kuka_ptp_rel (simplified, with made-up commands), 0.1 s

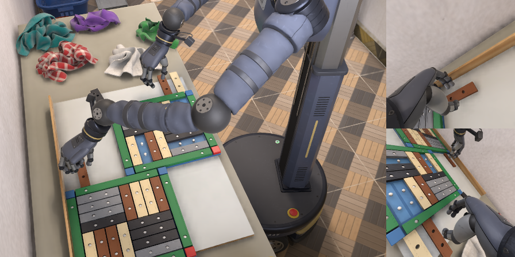R joints 32 29 -63 108 27 -65 26, 449 -26 810, -3 -2 -100, 77 64 -4, 36, tips 15 22 124, 23 73 126, 7 73 125, -10 40 66, -21 40 59. L joints 54 38 -73 64 33 -51 64, 673 325 789, 0 0 -100, -93 -37 0, 36, tips 15 -21 124, 23 -72 125, 6 -72 125, -10 -40 66, -22 -39 60. Torso joints 735. Base. Camera 363 1127 1810, -2 -68 -74, -100 4 0

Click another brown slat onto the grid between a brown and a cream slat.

R: PTP_REL {A1 -2.04, A2 0.33, A3 0.78, A4 1.48, A5 -3.40, A6 -1.24, A7 3.82}
L: GRIP(36.6)
